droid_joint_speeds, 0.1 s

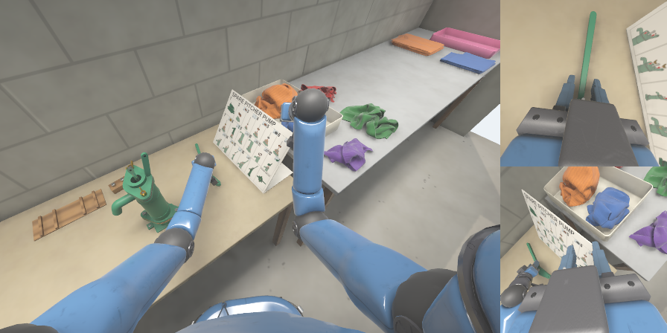R joints -4 34 120 -8 -107 8, 648 -209 360, 72 -8 -69, -15 -99 -4, 33. L joints -12 32 59 -21 -57 34, 747 143 39, 62 18 -77, 27 -96 0, 34. Torso joints 585. Base. Camera 106 -9 786, 63 -7 -78, -11 -99 0

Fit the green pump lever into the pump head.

[0.00, 0.00, 0.01, 0.00, 0.00, 0.00, 0.65, 0.02, 0.09, -0.30, -0.05, 0.21, 0.08, 0.64, 0.000, 0.000, 0.000, 0.00]
